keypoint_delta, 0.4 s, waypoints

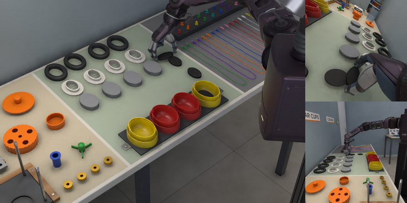R 36 1041 1405, 18 98 -12, -93 13 -34, 61, tips 13 3 104, 20 76 105, 6 76 105, -8 34 55, -18 33 50. Base. Camera 1061, -1 67 74, 100 1 0

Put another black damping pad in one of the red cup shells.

R501504499481502493518497507t500507500i500496500m499496500r500500498l500500498 B500500500
